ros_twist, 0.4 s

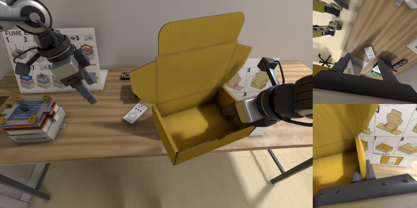R 389 -225 206, 56 18 -81, 31 -95 1, 9. L 459 178 239, 7 -23 -97, 95 32 -1, 81. Base. Head -2 47. Camera 120 -3 532, 68 -3 -73, -4 -100 0

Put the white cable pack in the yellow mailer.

right_twist: {linear: {x: 0.000, y: 0.000, z: 0.000}, angular: {x: 0.00, y: 0.00, z: 0.00}}
right_gripper: {position: 0.007}
left_twist: {linear: {x: 0.131, y: -0.142, z: -0.177}, angular: {x: 0.00, y: 0.00, z: 0.90}}
left_gripper: {position: 0.076}
cmd_vel: {linear: {x: 0.000, y: 0.000}, angular: {z: 0.000}}
head: {pan: 0.00, tilt: 0.00}
